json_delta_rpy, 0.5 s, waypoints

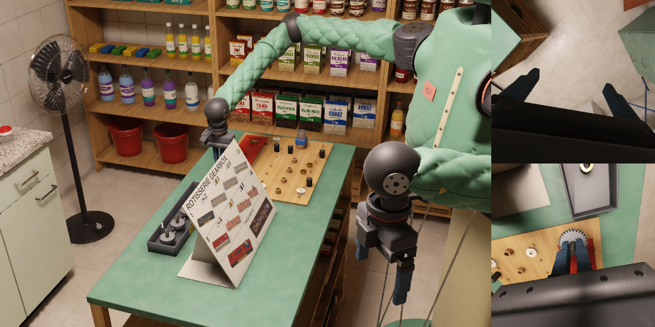R 672 -496 124, 0 0 -100, 79 -61 0, 11. L 695 580 486, 0 0 -100, 0 100 0, 110. Base. Camera 1138 1199 1135, -27 -82 -50, -94 33 -3

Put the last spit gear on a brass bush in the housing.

{"right": {"position": {"x": 109.3, "y": 56.7, "z": -15.6}, "rotation": {"roll": 0.0, "pitch": -0.4, "yaw": 0.5}, "grip": 0.00}, "left": {"position": {"x": 0.0, "y": 1.8, "z": -0.7}}, "base": {"forward": -0.1, "left": 0.0, "turn_left": 0.0}}
